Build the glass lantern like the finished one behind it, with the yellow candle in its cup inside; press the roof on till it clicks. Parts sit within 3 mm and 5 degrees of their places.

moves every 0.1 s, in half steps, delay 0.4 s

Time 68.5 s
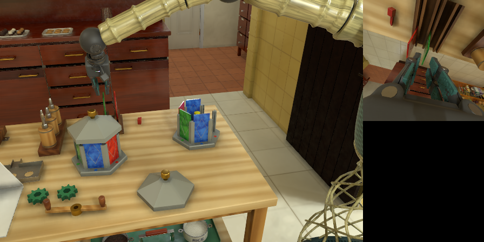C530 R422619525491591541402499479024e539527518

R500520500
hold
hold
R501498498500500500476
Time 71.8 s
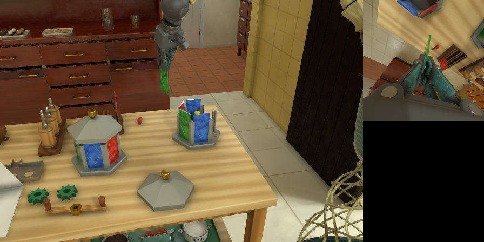C530 R487591514480592533415500448004e585474548

R589510484497488497500e547490526
R570518486497486497500e531496523
R541526492498490499500e511504514
R514526498e494508504
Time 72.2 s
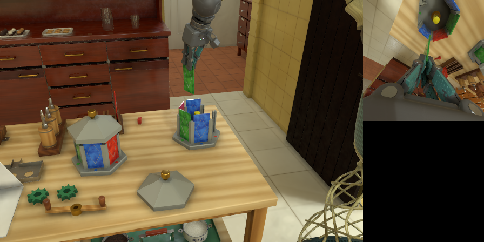C530 R507589510478593530419500441004e600468555

R501516498
hold
hold
R501498498500498500500
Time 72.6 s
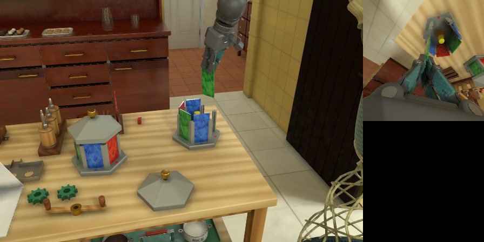C530 R526592507475593526426499433004e607467559

hold
hold
hold
R497504503497500497500
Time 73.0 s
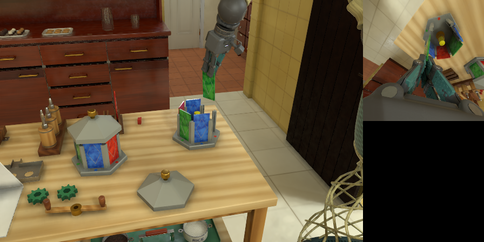C530 R526595507476593526426500433004e606468559

R493512506494500493500
R492526507493500492500
R495534506492500494500
R497532503e482522511
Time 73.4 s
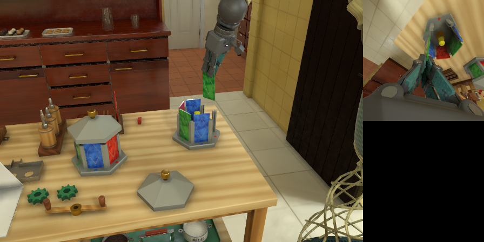C530 R526595507476594526427500432004e606468560

R500524500e485514504
R501516498
R501512498
R499508502
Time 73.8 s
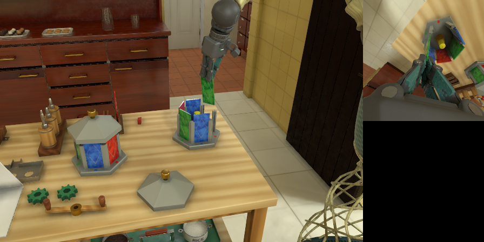C530 R524601508481596521427500432004e603472563

R497508503
R497508503
R499510502502500501500
R504510495508500506500
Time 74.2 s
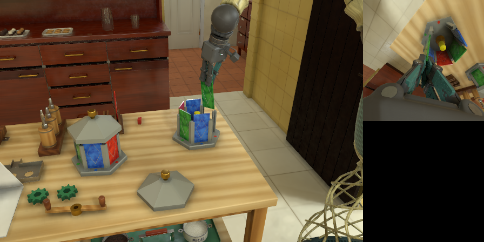C530 R524604508480596521427500432004e601474563

R509510491512500512500
R506506492511500510500
hold
hold
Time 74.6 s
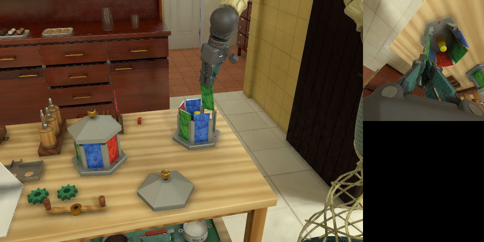C530 R524606508481596520426500432004e600475563

hold
R502504496505502504500
R503512493508502506500
R506528492508500506500
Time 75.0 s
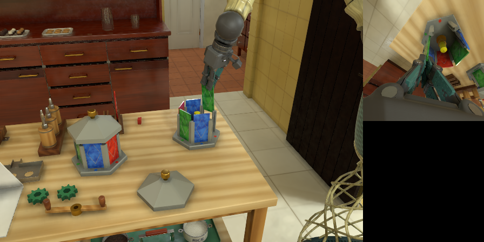C530 R525607507477594525426500432004e597472557

R505544494508500506500e460510473
R503556497
R501560498
R500550500
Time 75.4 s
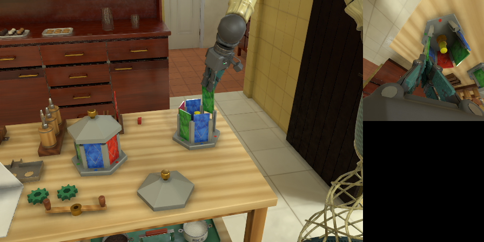C530 R526609506474592528426500433004e596471555

R500536500
R500524500
R500518500
hold
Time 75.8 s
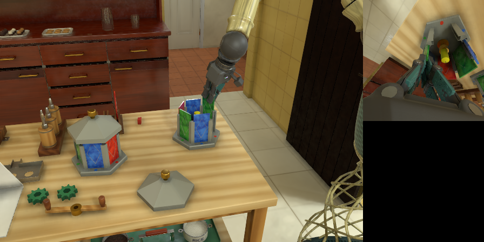C530 R526621505473591531426501433004e586475550

R500502500
hold
hold
R500502500500500500518
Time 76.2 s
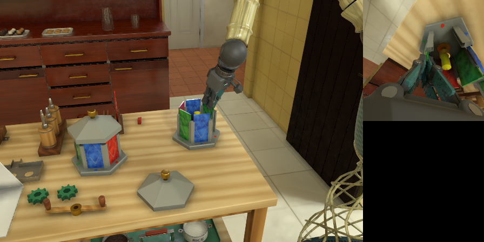C530 R527626505473591531426500433004e581478549

hold
hold
R500500500
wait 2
R500486500e509496509
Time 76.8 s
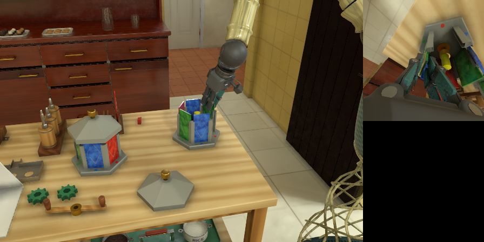C530 R527626505472591531426500433025e581479548

R498470499
R498446499500504500500
R491428500500508500500
R464422506500512500500e539470502
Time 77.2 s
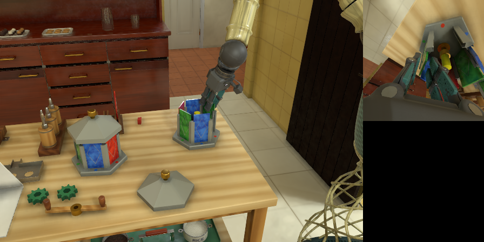C530 R526627506472591531426500433024e581479549

R438434515500516500500e518486499
R416462520500518500500e488504492
R404486522502516501500e465520486
R400502522502514501500e453530483
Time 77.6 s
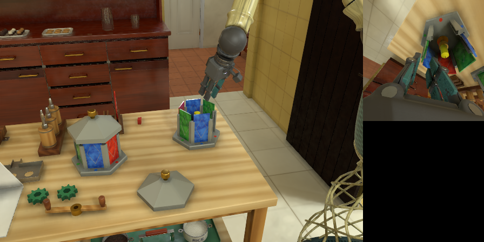C530 R525614506473591532423500436024e588473549

R400508522500514500500e449534481
R400508522499512502500e449536481
R400508522501512503500e449538481
R401508523501512503500e447542480
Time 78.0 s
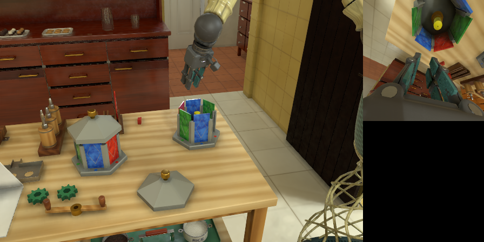C530 R506607510478591535416500446024e587473549

R401508523502514501500e447544477
R400508522501514503500e446546475
R400508522501512503500e446550473
R400508522501512503500e446554473
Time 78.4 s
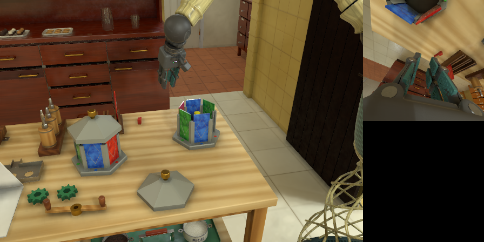C530 R484608515482591537411500455024e576481545

R401508523501512503500e445560470
R400510522501512503500e445564466
R401514523502510501500e446570464
R412522519501510503500e447572462
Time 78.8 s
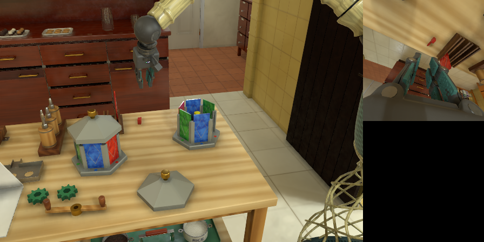C530 R463610520486591539407500464024e564491540

R430532514501512503500e454570466
R461532508501510503500
R485528504
R499516502
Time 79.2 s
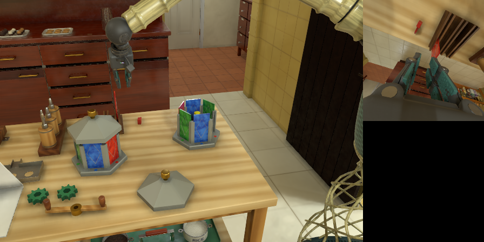C530 R441612525490591540404501473024e552505533

R500502500502500501500
R501498498
hold
hold
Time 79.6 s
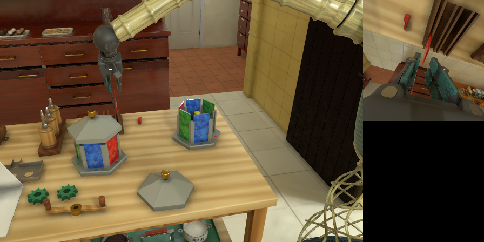C530 R434619527491591540402500479024e545517528

hold
R499510502
R499522502
R499536502
R499542502
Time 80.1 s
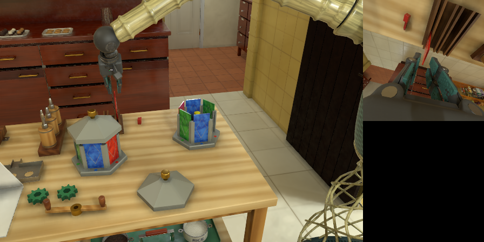C530 R434619527491591541402500479024e545517527

R500536500
R500520500e498514504
R503508499e499508506
hold
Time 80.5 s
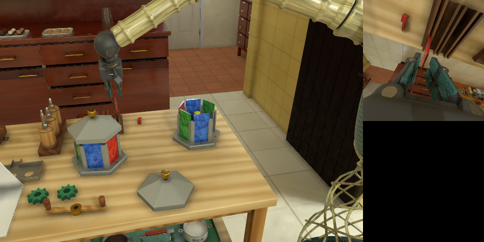C530 R434625528492591541402500479024e544519527

hold
R501500498500500500476
hold
hold
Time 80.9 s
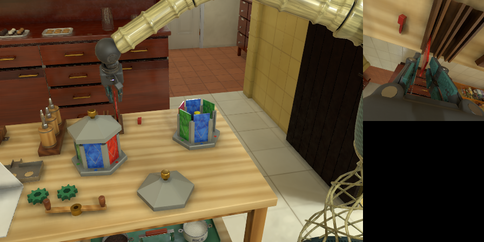C530 R434629528491591541402500479024e543523527

hold
hold
hold
hold
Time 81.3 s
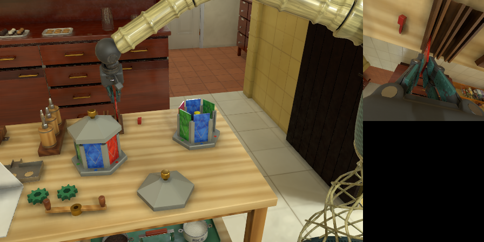C530 R434629528491591541402500479004e543523527

hold
R500486500
R500470500
R501448498
R501430498e515466505
R500408500e519458507
R503400499500502500500e522452506
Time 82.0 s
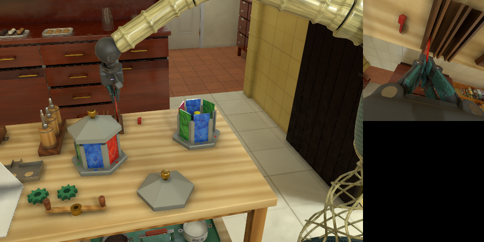C530 R434628528491591541402500479004e543522527

R514402493500506500500e525446503
R533414486500512500500e531442505
R562442476498514499500e541434512
R588468468498512499500e546432519
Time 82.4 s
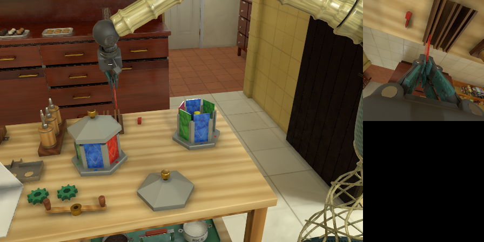C530 R434611528491591541402500479003e546515528

R600484465498512499500e548434520
R600490465498514499500e547440517
R599492462498516499500e543446516
R599492462496516498500e542452513
